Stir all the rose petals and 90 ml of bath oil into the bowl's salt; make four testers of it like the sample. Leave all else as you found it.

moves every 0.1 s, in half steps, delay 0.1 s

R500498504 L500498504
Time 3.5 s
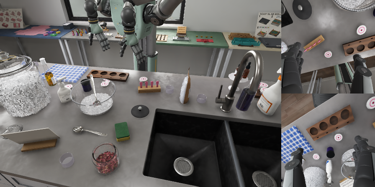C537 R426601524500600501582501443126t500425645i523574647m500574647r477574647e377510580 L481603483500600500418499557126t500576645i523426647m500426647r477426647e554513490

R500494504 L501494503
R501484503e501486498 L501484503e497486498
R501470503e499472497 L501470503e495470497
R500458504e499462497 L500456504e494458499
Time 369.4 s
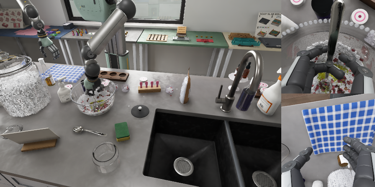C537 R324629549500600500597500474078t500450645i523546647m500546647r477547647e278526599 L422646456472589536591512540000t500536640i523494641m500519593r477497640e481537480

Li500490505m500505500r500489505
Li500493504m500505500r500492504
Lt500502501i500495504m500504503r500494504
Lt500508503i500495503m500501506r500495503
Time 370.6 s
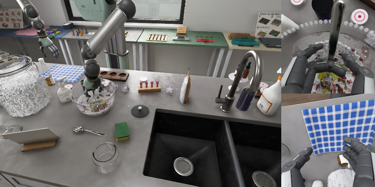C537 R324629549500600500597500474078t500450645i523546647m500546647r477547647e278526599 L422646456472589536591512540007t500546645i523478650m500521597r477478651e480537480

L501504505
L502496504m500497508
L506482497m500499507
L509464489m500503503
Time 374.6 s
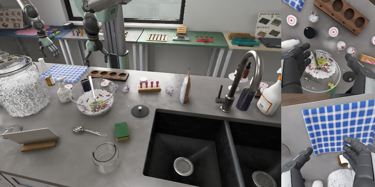C537 R323629550500600500597500474078t500450645i523546647m500546647r477547647e278526599 L430612487492599511596504529092t500556645i523446647m500446647r477446647e503514489

L506578550490504494500e465528480
L506584545490504494500e465544477
L504582541490502494500e469560477
L503574539491502495500
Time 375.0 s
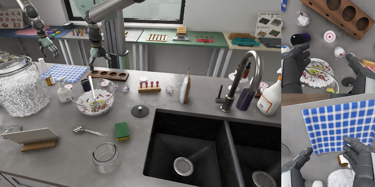C537 R323629549500600500597500474078t500450645i523546647m500546647r477547647e278526599 L431630496498600503596501527094t500556645i523446647m500445647r477446647e495523484

L504552528495502497500
L502530517496502500500
L501514510
hold
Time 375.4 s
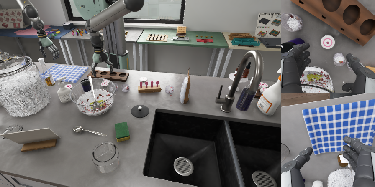C537 R323629550500600500597500474078t500450645i523546647m500546647r477547647e278526599 L431639500500600500597500526094t500557645i523446647m500445647r477446647e491529483

hold
hold
L502498501
L503498499
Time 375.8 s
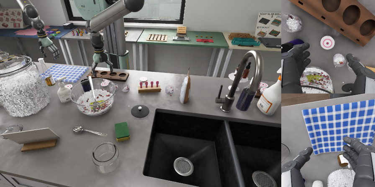C537 R323629549500600500597500474078t500450645i523546647m500546647r477547647e278526599 L431639500500600500597501526094t500557645i523446647m500445647r477446647e491529483

hold
hold
hold
hold
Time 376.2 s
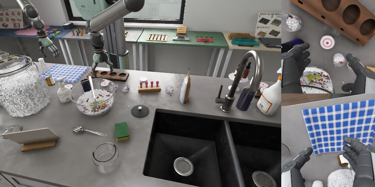C537 R323629550500600500597500474078t500450645i523546647m500546647r477547647e278526599 L431639500500600500597501526094t500557645i523446647m500445647r477446647e491529483

hold
L502502501t500498500
L499516502t500495500i500503500m500504500r500503500
L498534503501500498500t500494500i500504500m500505500r500505500
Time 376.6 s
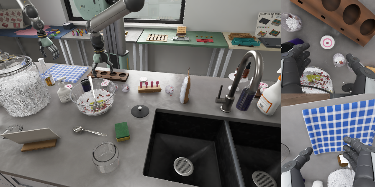C537 R323629550500600500597500474078t500450645i523546647m500546647r477547647e278526599 L431640500500600499596500526092t500555645i523446647m500446647r477446647e491530483

L494560506t500496500m500505500
L493578505i500504500m500505500r500505500e482568499
L495574504i500504500m500505500r500505500e487564502
L500558504t500498500i500504500m500505500r500505500e487542502
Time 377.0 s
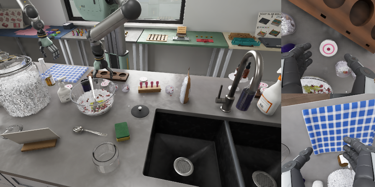C537 R323629549500600500597500474078t500450645i523546647m500546647r477547647e278526599 L430655500501600500596499526082t500552645i523451647m500452647r477452647e487541482

L501538503t500497500i500504500m500505500r500505500e488522500
L502520504t500496500i500504500m500505500r500505500
L502508504i500505500m500505500r500505500
Lt500496500i500505500m500505500r500505500
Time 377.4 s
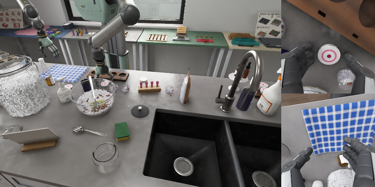C537 R323629550500600500597500474078t500450645i523546647m500546647r477547647e278526599 L430661500501600500597500526074t500549645i523455647m500457647r477458647e486545482

Lt500496500i500505500m500505500r500505500
L502500501i500505500m500505500r500505500
Lt500496500i500505500m500505500r500505500
Lt500496500i500505500m500505500r500505500
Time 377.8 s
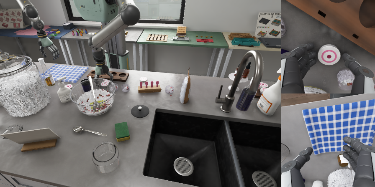C537 R323629550500600500597500474078t500450645i523546647m500546647r477547647e278526599 L430661500500600500597500526065t500545645i523458647m500463647r477463647e486545482

Lt500496500i500505500m500505500r500505500
Lt500496500i500505500m500505500r500505500
Lt500495500i500505500m500505500r500505500
Lt500500499i500505500m500501500r500505500
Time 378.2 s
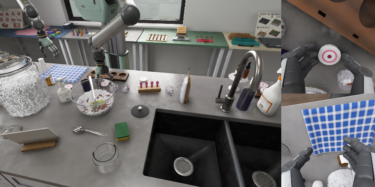C537 R323629550500600500597500474078t500450645i523546647m500546647r477547647e278526599 L430661500500600500596500526057t500542645i523462647m500467647r477469647e486545482

Li500505500r500505500
Li500505500r500505500
Li500505500r500505500
Li500505500r500505500
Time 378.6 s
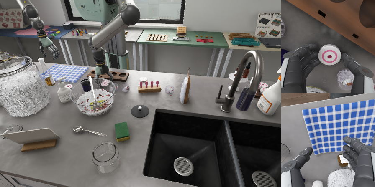C537 R323629550500600500597500474078t500450645i523546647m500546647r477547647e278526599 L430661500500600500596500526058t500543645i523466647m500467647r477474647e486545482

Li500505500r500501500
Li500505500
Li500505500
Li500505500
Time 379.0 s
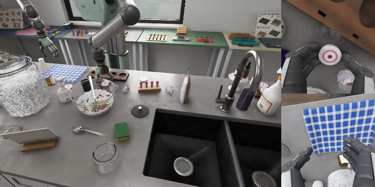C537 R323629550500600500597500474078t500450645i523546647m500546647r477547647e278526599 L430661500500600500596500526058t500543645i523470647m500467647r477474647e486545482

Li500505500
Li500505500
Li500505500
Li500505500
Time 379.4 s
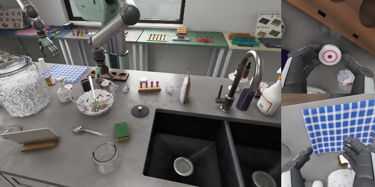C537 R323629550500600500597500474078t500450645i523546647m500546647r477547647e278526599 L430661500500600500596500526058t500543645i523475647m500467647r477474647e486545482

Li500505500
Li500505500
Li500506500
Lt500491500i500504499m500504500r500505499
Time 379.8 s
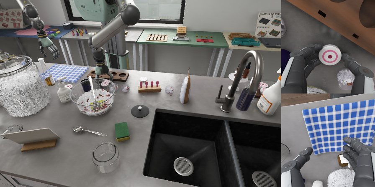C537 R323629550500600500597500474078t500450645i523546647m500546647r477547647e278526599 L430661500500600500596500526058t500543645i523478647m500467647r477474647e486545482

Lt500478497i500510497m500511498r500511497
Lt500467492i500515494m500516496r500517495
Lt500467491i500516494m500517496r500518494
Lt500466490i500518494m500518495r500520494
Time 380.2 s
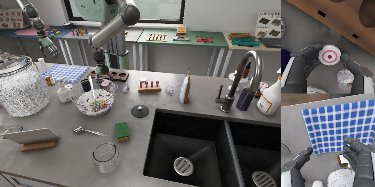C537 R323629550500600500597500474078t500450645i523546647m500546647r477547647e278526599 L430661500500600500596500526053t500540645i523479646m500469646r477475647e486545482

Li500517494
hold
hold
hold
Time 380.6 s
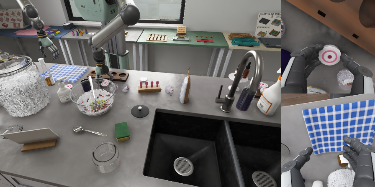C537 R323629550500600500597500474078t500450645i523546647m500546647r477547647e278526599 L430661500501600500597500526053t500540645i523480646m500469646r477476647e486545482

hold
hold
hold
hold
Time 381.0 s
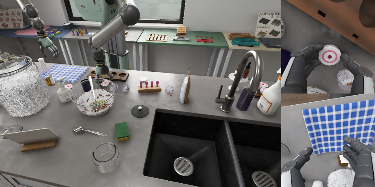C537 R323629550500600500597500474078t500450645i523546647m500546647r477547647e278526599 L430661500501600500597500526053t500540645i523480646m500469646r477476647e486545482

hold
L502486501
L501470503
L496448502
